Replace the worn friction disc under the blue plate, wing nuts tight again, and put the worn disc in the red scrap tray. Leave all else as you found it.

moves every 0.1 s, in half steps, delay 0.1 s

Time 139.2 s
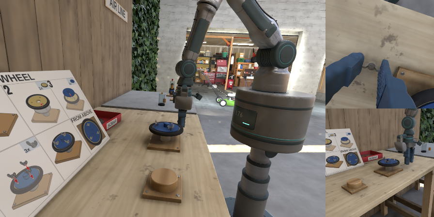C513 R526567443500600500488500401028e560415452

R499422494500460502500
R488412473500450502500
R480430449500448500500
R465458425500448498500
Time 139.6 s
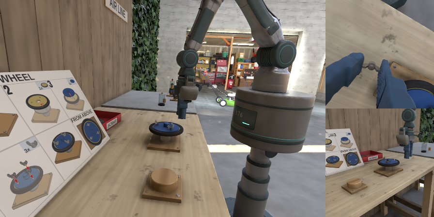C513 R525555441499600499512500401028e568406453

R460486415500450498500
R463510420500464500500
R473520438499482502500
R486520466497494501500
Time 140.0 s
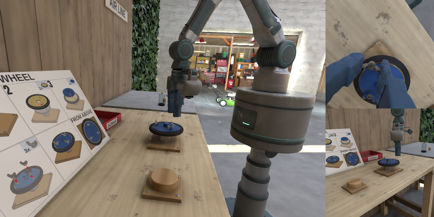C513 R517551425500600500545500411028e568409445

R499514490497498501500
hold
R503500504
hold
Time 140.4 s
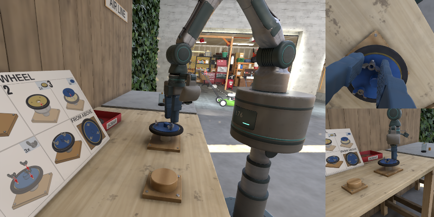C513 R515555420500600500548500412028e566412442

hold
R502500501
R503502499502500501500
R503504499
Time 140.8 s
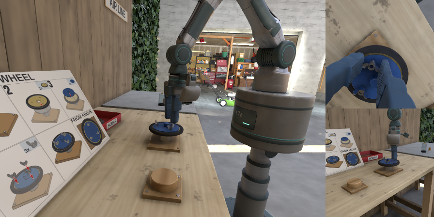C513 R515555421500600500548500412028e566412442

R503506499
hold
hold
R502498501
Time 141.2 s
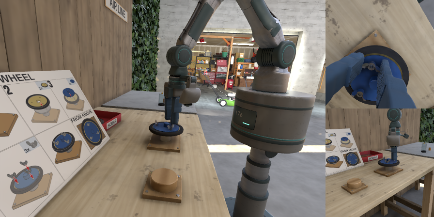C513 R515556420500600500548500412028e565413441

hold
R502498501
R502502501
R502504501500500500510
R502504501
R502500501
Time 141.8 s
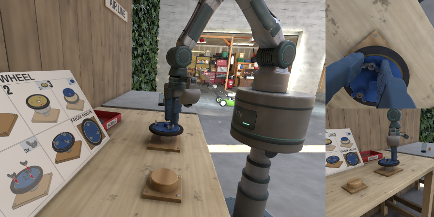C513 R515557420500600500548500412028e565414441

hold
R502494501
R503486499
R504474497500500500512
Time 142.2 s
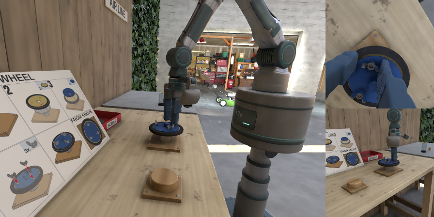C513 R515557420500600500548500412038e565414441

R504458497
R503450499496504503540
R496464498483518514500
R490484497473534524500
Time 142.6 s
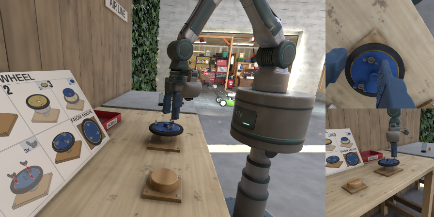C513 R515551420499600500547500412055e569409442

R485494499475538528500
R485494501480534529500
R485496500485532529500
R485498503491536537500
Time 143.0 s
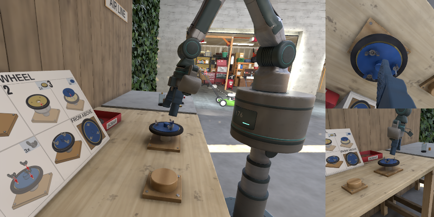C513 R512548419478597486525491403090e573404446

R481500505499542544500
R483502510509542549500
R486506514517538548500
R494504510516524533500
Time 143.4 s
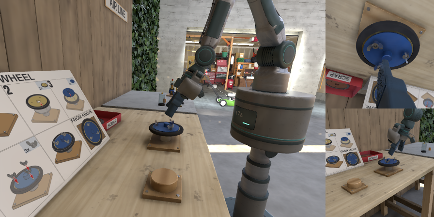C513 R508548421448585495498494400090e575405440

hold
R500496502502502504500
R502498502
hold
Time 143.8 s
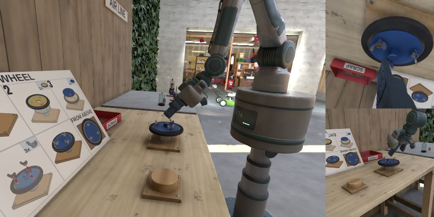C513 R507549422436576508488500401090e574409432

hold
hold
R500510504
R501520510
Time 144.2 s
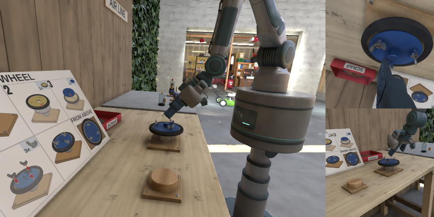C513 R507549422436576508488500401090e574409432

R497518523
R496506535
R506500538
R522500534
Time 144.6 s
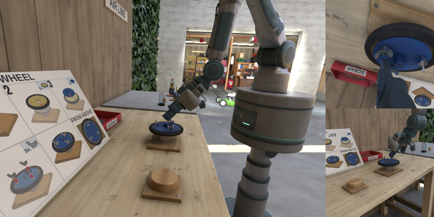C513 R506552426436576508488500401090e571412433

R534502518
R538502502
R536502484
R525498469
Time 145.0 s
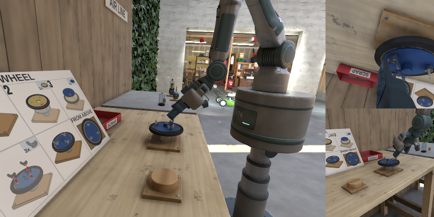C513 R512553430436576508488500401090e571411434

R505496461
R489496461
R473494473
R466496488
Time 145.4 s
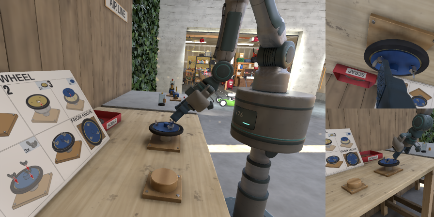C513 R514552423436576508488500401090e574411430

R467498510
R473498525
R488500538
R503500542
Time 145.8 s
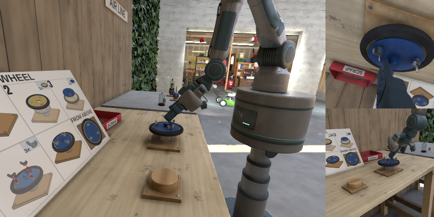C513 R507552423436577508488500401090e572412432

R520502536
R533502524
R539502505
R539502489
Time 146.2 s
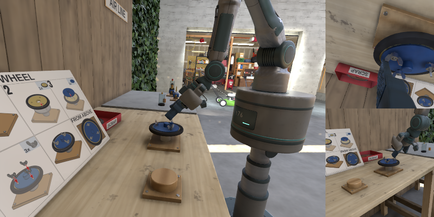C513 R510553430436576507488500401090e571411435

R529500472
R510498463
R489496461
R476494469
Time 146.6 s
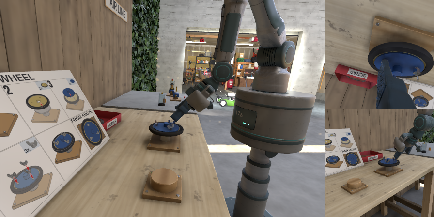C513 R515553425436576508488500401090e573411430

R468496486
R466498506
R470498524
R484500536
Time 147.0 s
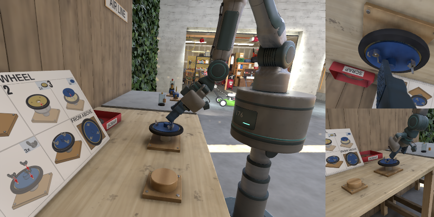C513 R509552422436576508488501401090e572412430

R503500540
R518500538
R531502527
R538502512
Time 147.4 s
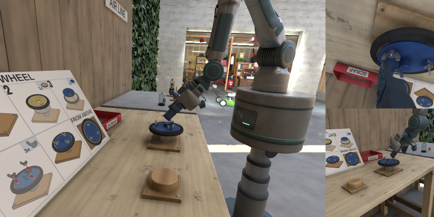C513 R508553428436576507488500401090e570411435

R537504490
R531502474
R512496462
R495496460
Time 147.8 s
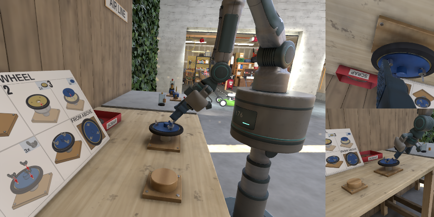C513 R514553428436576508488500401090e572411432

R478496468
R468496482
R466496502
R470498520
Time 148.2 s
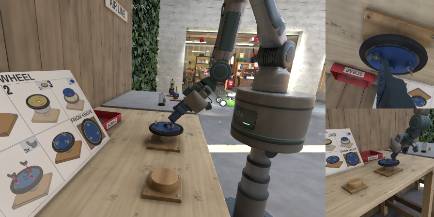C513 R511553421436576508488501401090e573412429

R484500534
R497500541
R514502539
R528502531
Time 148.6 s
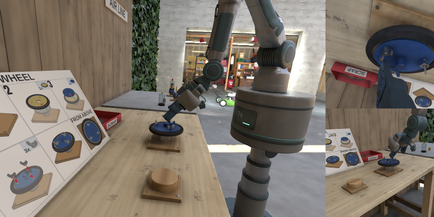C513 R507553426436577508488500401090e570412434

R538502512
R539502491
R531500474
R514496462
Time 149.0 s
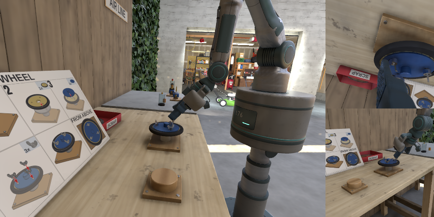C513 R513554429436577508488500401090e571411433

R495496460
R480496464
R467496480
R465496496
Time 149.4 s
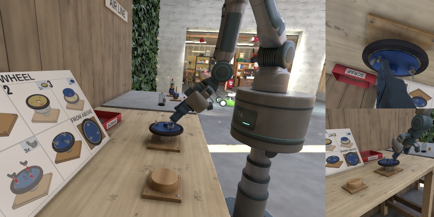C513 R514553423436576508488501401090e573412429

R470498518
R479500531
R492502533
R501502528
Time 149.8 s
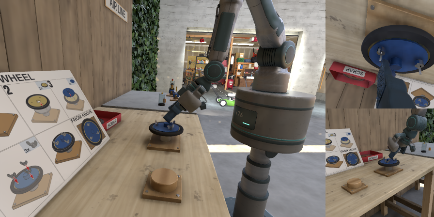C513 R507553423436577508488500401090e571413432

R517502524
R528500519
R528502515
hold
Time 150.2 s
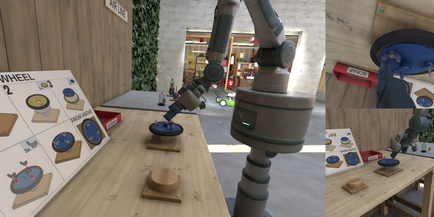C513 R508553428435576507488499401090e570412434

hold
hold
R504476503
R490452497
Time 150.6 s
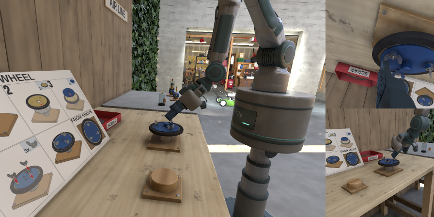C513 R508553429435575507488499401090e570412434

R460458473
R436490451
R427510442
R434508449
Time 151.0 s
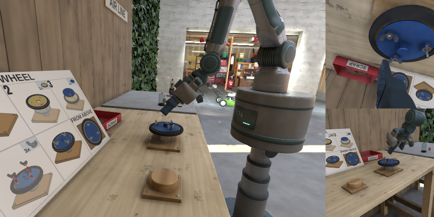C513 R501547424436576508488500401090e572410435

R462500470
hold
hold
hold
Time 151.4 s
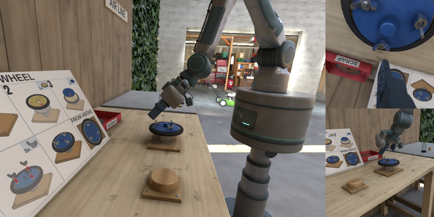C513 R492549416436577508488501401090e570414432

R498512502
R496526504
R496522519
R500508534
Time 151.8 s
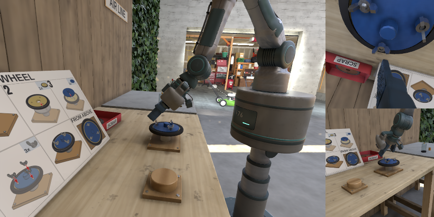C513 R492552417436577508488500401090e568416431

R514498537
R527496529
R536496514
R538498500
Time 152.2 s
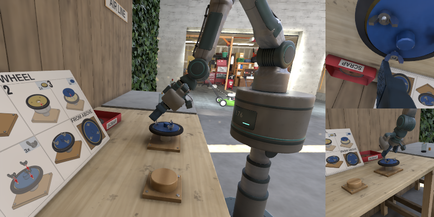C513 R493553422436576508488500401090e567415434

R532500480
R518500466
R499500460
R486500463
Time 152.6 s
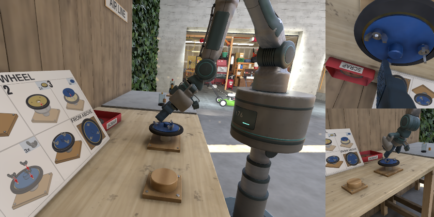C513 R499552421436576508488500401090e570414431

R473500475
R465500492
R465500514
R473498529
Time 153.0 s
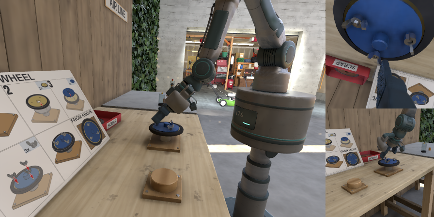C513 R496553415436576508488501401090e568417429

R492496539
R509496541
R526498533
R537498520
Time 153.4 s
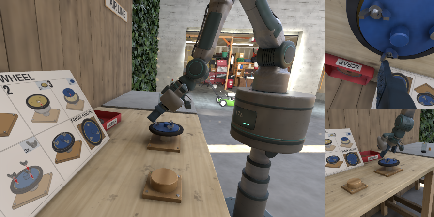C513 R491553420436577508488500401090e566416434

R538498500
R534500484
R518498468
R503498461
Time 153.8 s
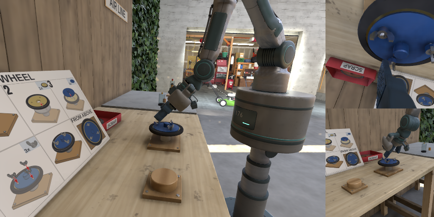C513 R499553422436576508488500401090e569414433

R488498463
R477498473
R467500490
R465500508
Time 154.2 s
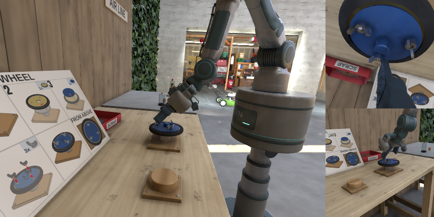C513 R497553415436576508488501401090e569416429

R473500527
R488498538
R509496541
R522496536
